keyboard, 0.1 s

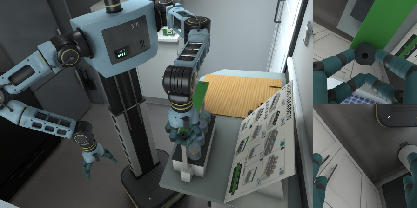R -358 767 558, 0 100 0, 81 0 59, 112, tips 19 -66 131, 19 66 131, -19 66 131, -19 -66 131. L 19 510 448, 0 100 0, 99 0 15, 22, tips 19 19 129, 19 -19 131, -19 -5 126, -19 5 126. Base. Camera 761, -9 62 78, 99 14 0

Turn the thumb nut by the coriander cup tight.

L> a4 w2 e12 x15 middle 0 0 1 ring 0 0 1
